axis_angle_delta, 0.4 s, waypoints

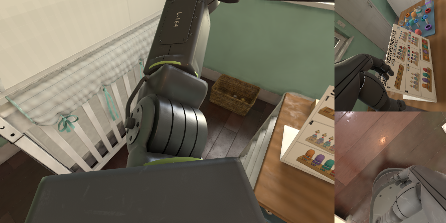R 181 -242 402, 47 68 -56, -40 -40 -82, 81, tips 13 -10 103, 18 89 104, 3 90 105, -11 90 102, -24 88 86. L 486 293 1146, 0 0 -100, -100 0 0, 48, tips 13 -9 105, 20 -70 105, 5 -70 105, -9 -34 55, -18 -33 50. Base. Head 84 50. Camera 59 78 1361, 7 64 -77, 99 -11 0

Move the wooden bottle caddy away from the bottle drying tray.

right position: 0.0 0.1 0.0; rotation: 0.30 0.91 0.30 0.1; thumb: 0.0 0.0 0.0; index: 0.0 0.0 0.0
left gripper: 4.8; thumb: 0.0 0.0 0.0; index: 0.0 0.0 0.0; middle: 0.0 -0.1 0.0; ring: 0.0 0.0 0.0; little: 0.0 0.1 0.1
base: -3.1 8.5 -4.4
head: -0.1 0.0
